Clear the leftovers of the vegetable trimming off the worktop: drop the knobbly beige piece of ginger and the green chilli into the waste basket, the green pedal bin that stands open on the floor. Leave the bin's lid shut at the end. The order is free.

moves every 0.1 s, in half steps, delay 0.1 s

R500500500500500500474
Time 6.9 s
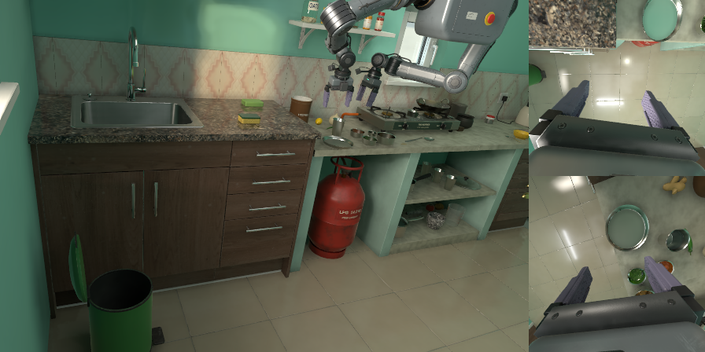C525 R643613751485599498471498596094e726565703 L596606689505598519597491523094e566515609

R502506510505500507500 L500502524506502501500
R504514526513502518500 L502506561517504503500
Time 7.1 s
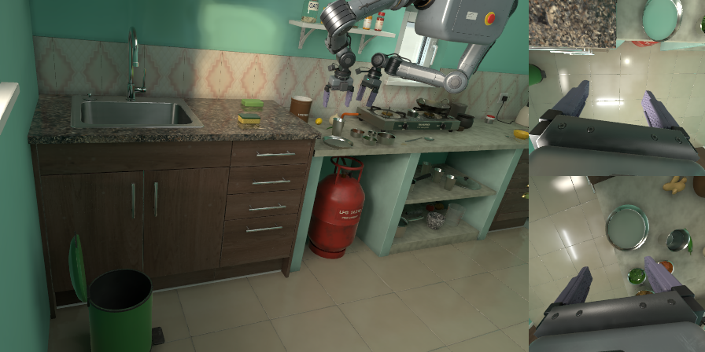C525 R642614751483598499471496596094e727565702 L596607691504598521597491522094e566516609

R510518535520504525500 L504508583523504504500
R510518537523504529500 L502510587523504506500
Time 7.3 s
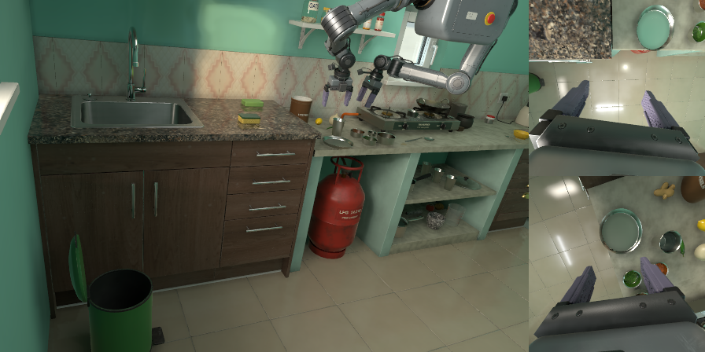C525 R644616755474596507473486595068e731566698 L596608700503596529598491520094e569522610

R508518537521502529500 L500508587523504506500
R508518539521502527500 L502506587523506506500
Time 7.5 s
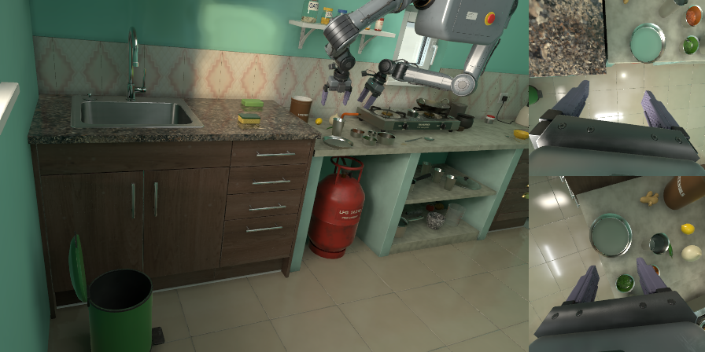C525 R645618759464592515476476594068e733566693 L597609709502593537598491517094e572528611

R509516543521504529500 L502506587523506506500e535552516
R514514546517504530500 L504508586525504504500e537552518
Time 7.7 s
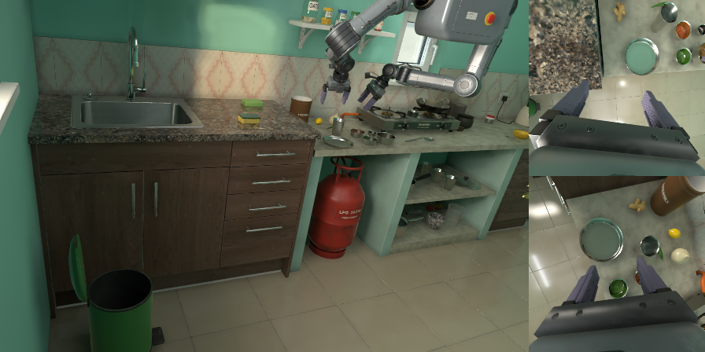C525 R646620764454586522480466592068e734565688 L597609719501589545599492514094e576534614

R521512551511504531500e501498484 L506508584523504504500e532548523
R524508561504506534500e507504515 L506506586523506506500e529546530
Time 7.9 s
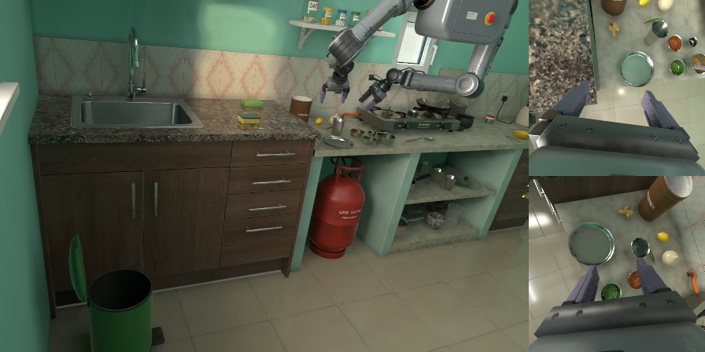C525 R648621770445579527486460590068e734565685 L598610728500585553599492512094e580540616

R531502568493506532500e494504536 L508506588523506506500
R533496567485504529500e478504552 L508508586523504506500
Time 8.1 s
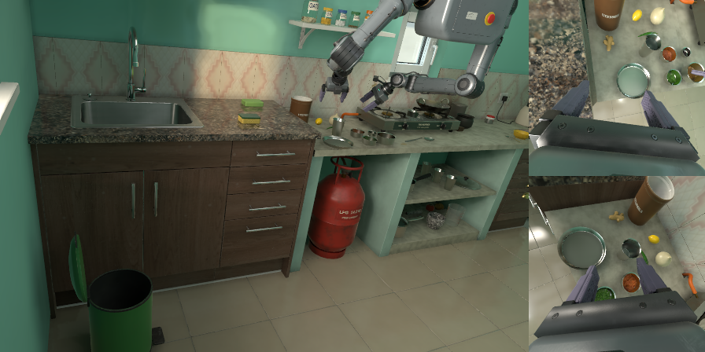C525 R651621777437572527493460591068e734566689 L599611738500580560599494509094e583545620

R531492564478502524500e475504571 L508506584523504506500
R534488559473502521500e482502586 L512506583521504505500
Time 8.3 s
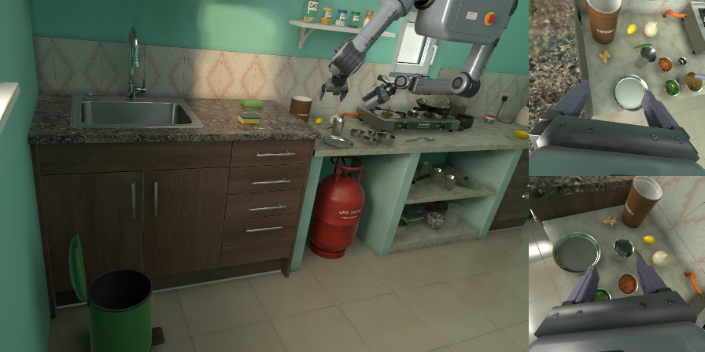C525 R655621784430568522498467594068e731566697 L600612748499574567600495507094e586549625

R534486557470502517500e487496595 L512506585521504505500
R533486555468500515500e486488602 L510506584521504507500
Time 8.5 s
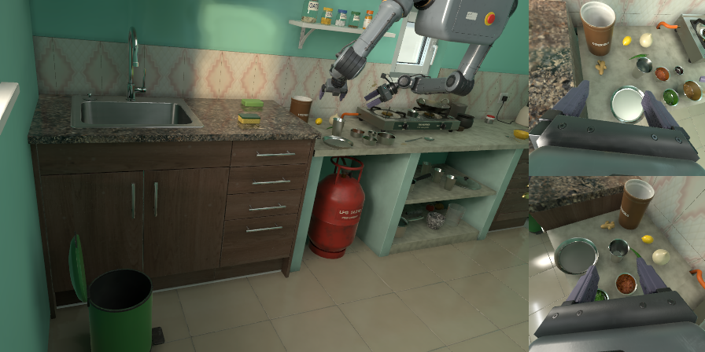C525 R659619791425565516501478598068e730566707 L601613757499569572600496505094e589553631

R531486554468500515500 L512506583521506507500
R529486554470500515500 L512506583521506505500
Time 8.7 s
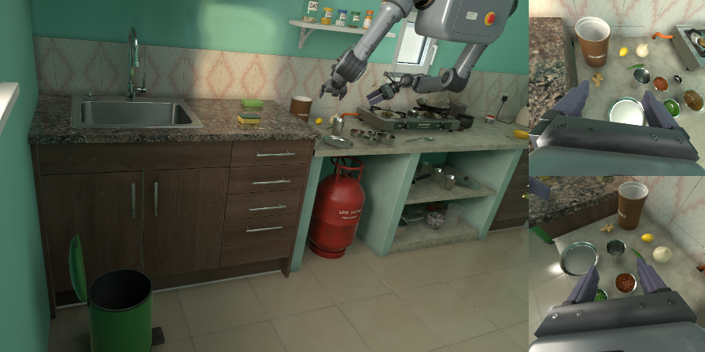C525 R662618797421561508503490599068e729564718 L602613767499563578600499502094e592556637

R523488541478500512500 L510504559515504504500
R511492516 L504502524
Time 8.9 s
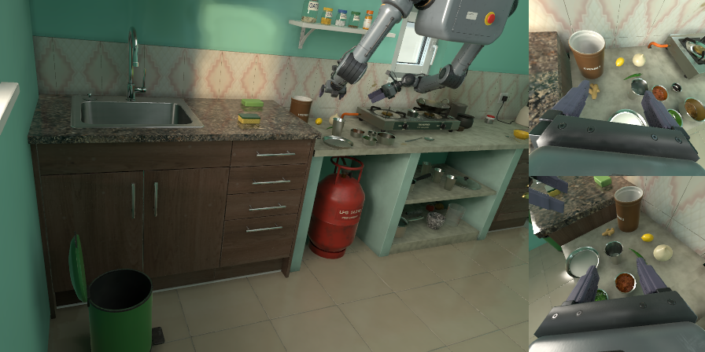C525 R665616802418558503503499600068e731561728 L604614775500558582600500500094e594558642

hold
hold
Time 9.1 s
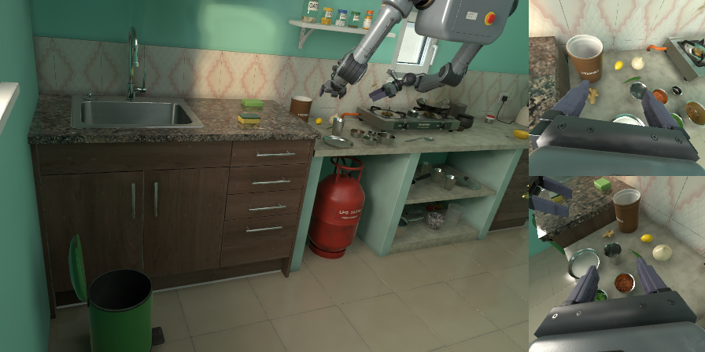C525 R665616802418557502503500600068e731561729 L604614774499558582600500500094e594558643

R500500502
B504497505
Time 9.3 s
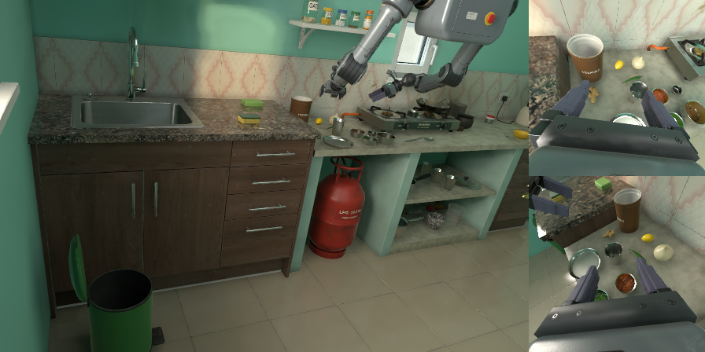C525 R666616802418557502503500600068e731561729 L604614775499558582600500500094e594558643

L500500500 B513489517
B524480533
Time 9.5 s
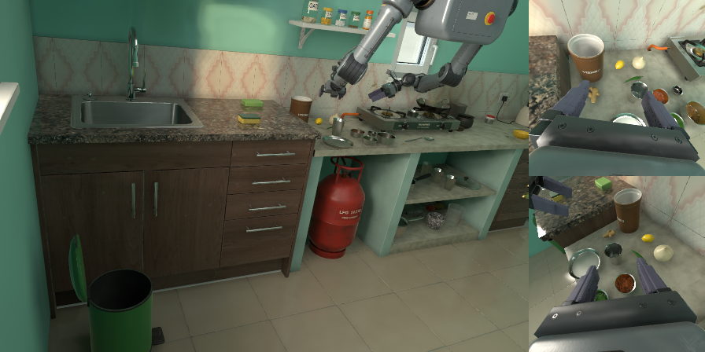C525 R663616803418557500501500600068e730561733 L602614775498558581600500503094e596558644

B535472546
B541467553
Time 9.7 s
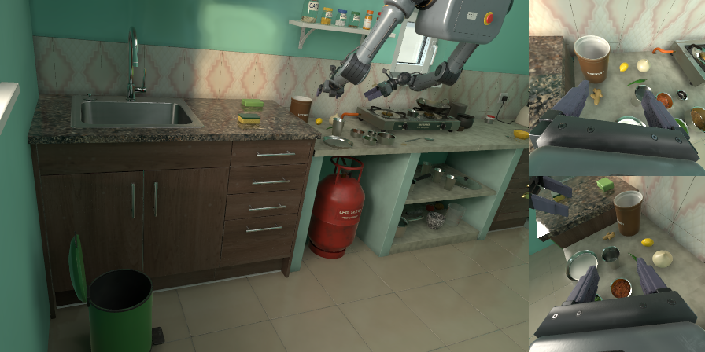C525 R654616813418557493492500600068e728561744 L596614779490558581599500512094e600558646

B542467554
B538470550
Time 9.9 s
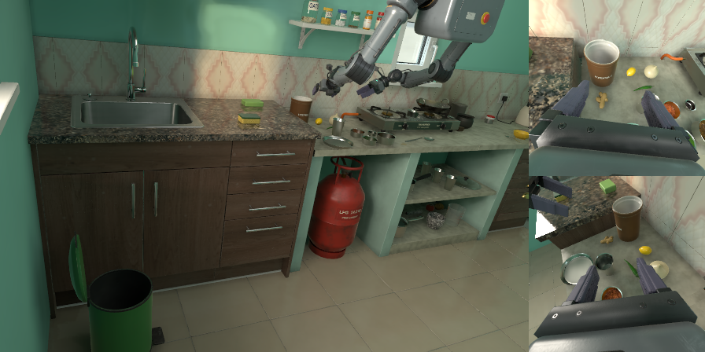C525 R648616820419558488486500599068e725561759 L592614782485558580598500518094e605558650

B531475541
B520483527
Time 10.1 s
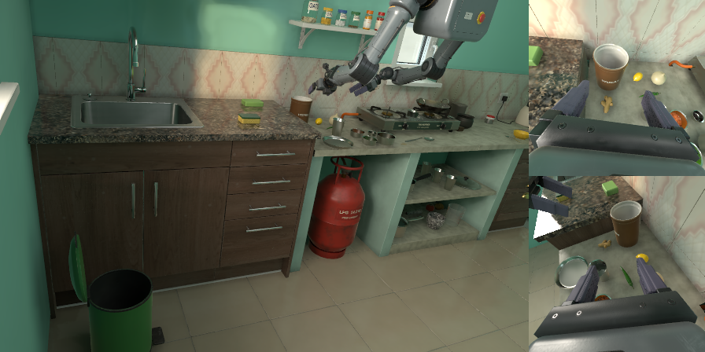C525 R640616826420558483479500598068e721561770 L587614784480558579597500525094e609558654

B508494511
hold
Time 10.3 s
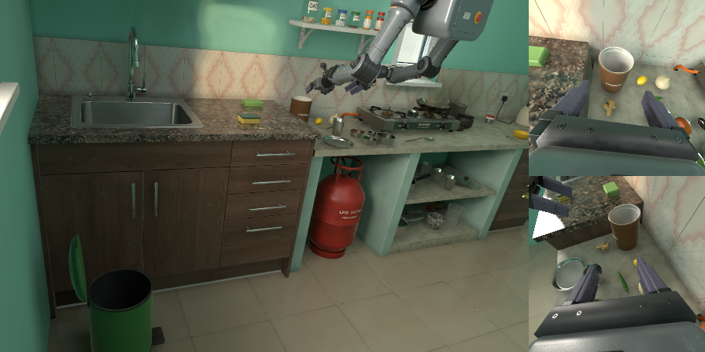C525 R638616828421558481477500597068e720561774 L585614785478558579596500527094e611558655

hold
hold
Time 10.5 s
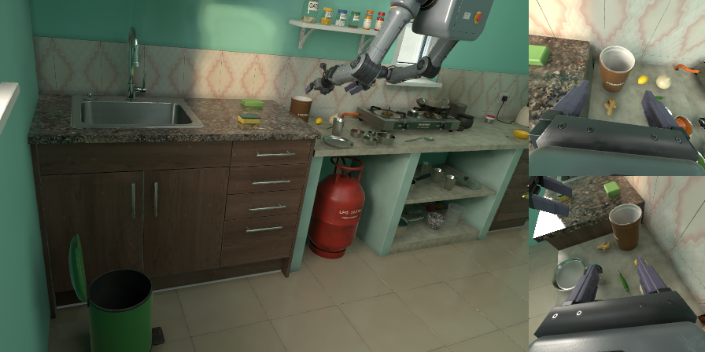C525 R638616826420558481477500597068e720561773 L585614784478558579596500527094e610558654

hold
hold
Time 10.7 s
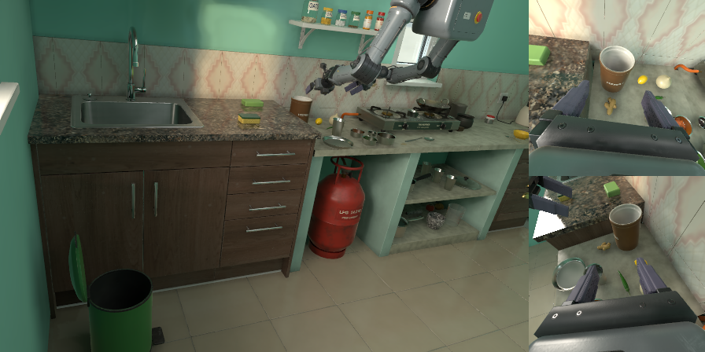C525 R638616826420558481477500597068e720561773 L585614784478558579596500526094e610558654

hold
R500502500 L500502500
R500512500e500512500 L500512500e500512500
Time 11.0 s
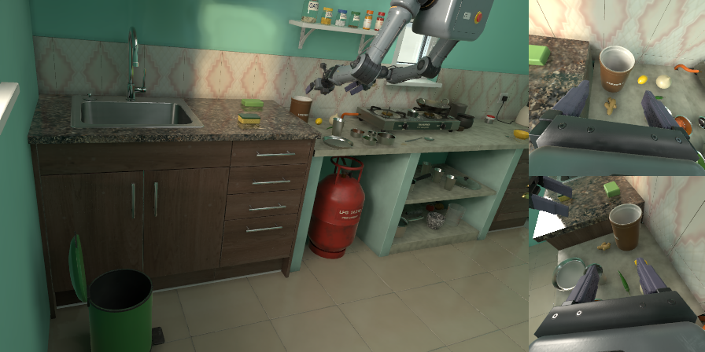C525 R638616827420558481477500597068e720561773 L585614784478558579596500527094e610558654

R500526500e500526500 L500526500e500526500
R500536500e500538500 L500538500e500538500
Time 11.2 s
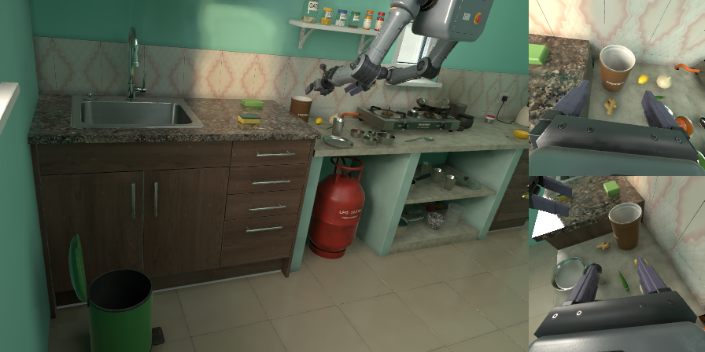C525 R638619827420558481477500597068e720564773 L585617784478558579596500527094e610561654

R500546500e500542502 L500546500e500542502
R500552500e500542502 L500550500e500544502
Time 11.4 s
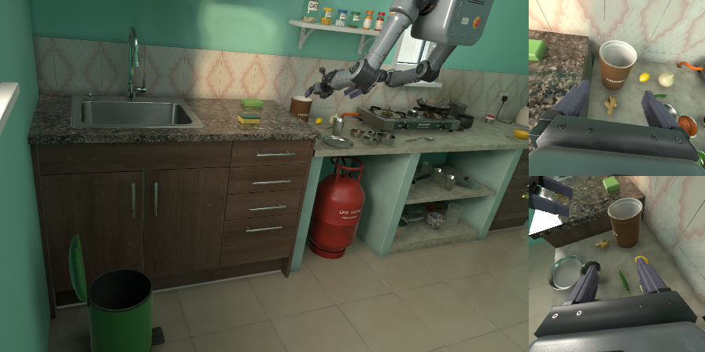C525 R638624827420558481477500597068e720569773 L585622784478558579596500527094e610566655

R500548500e500540502 L500548500e500542502
R500540500e500540500 L500540500e500540500
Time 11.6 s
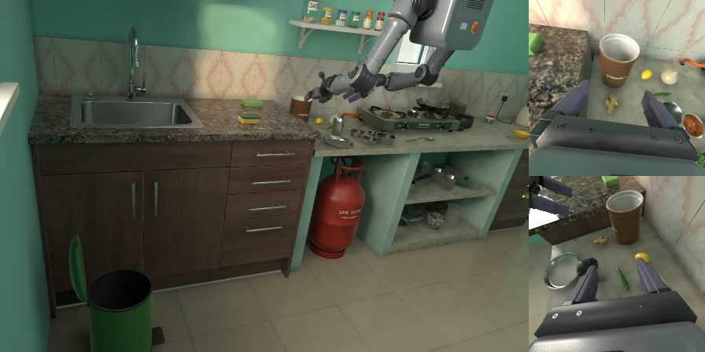C525 R638630826420557481477500597068e720573773 L585628784478558579596500526094e611570655

R500536500e500540500 L500536500e500540500
R500538500e500540500 L500538500e500540500
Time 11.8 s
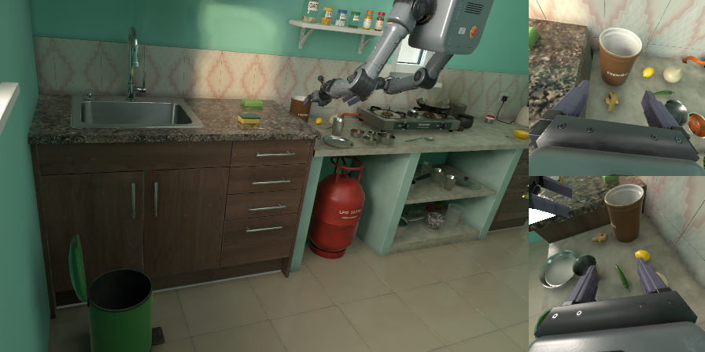C525 R638634827420557481477500597068e720578773 L585632784478558579596500527094e611575655

R500540500e500540500 L500540500e500540500
R500540500e500540500 L500540500e500540500
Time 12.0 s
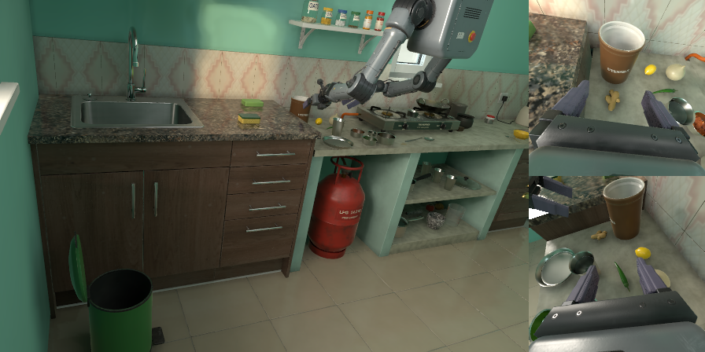C525 R638638827420558481477500597068e720582773 L585637784478558579596500526094e611579655

R500542500e500540500 L500540500e500540500
R500542500e500540500 L500540500e500540500
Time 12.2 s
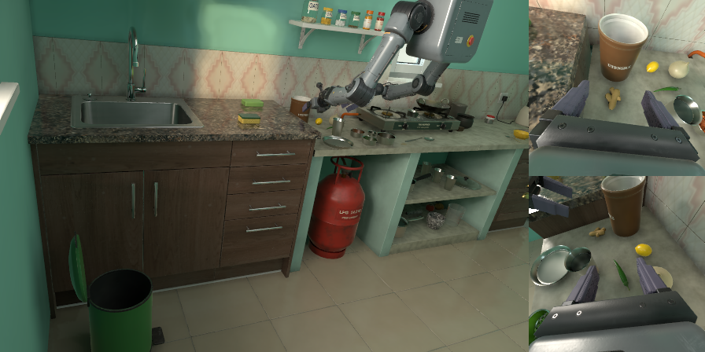C525 R638643827420558481477500597068e720587773 L585641784478558579596500527094e611584655

R500538500e500540500 L500538500e500540500
R500536500e500540500 L500538500e500540500
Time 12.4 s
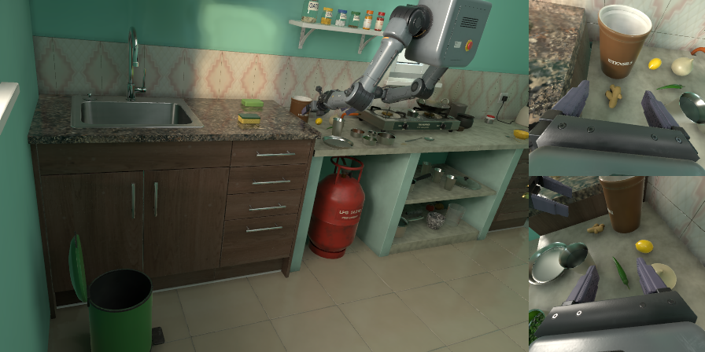C525 R638647827420557481477500597068e720591773 L585646784478558579596500527094e611588655

R502536500e500540498 L500536500e500540498
R502530500e498540498 L502530500e497538496
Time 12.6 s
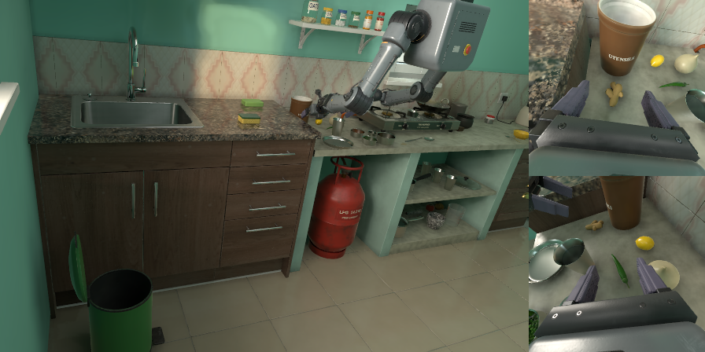C525 R638652827420558481477500597068e720596773 L585650784478558579596500526094e611593655

R500516500e498528498 L500516500e497526496
hold
